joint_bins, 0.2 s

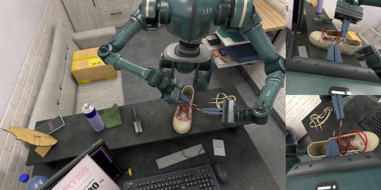R joints 70 36 -80 103 -82 54 -24, 434 15 83, -4 70 -71, 99 -9 -14, 0. L joints 44 40 -48 80 -53 72 -74, 480 99 78, -13 -95 -29, -99 9 14, 1. Torso joints 487. Base. Camera 951 -30 785, -59 -19 -79, -20 98 -9

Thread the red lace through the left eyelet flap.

119 131 133 129 131 117 119 0 128 128 128 128 128 128 128 0 128 128 128 128
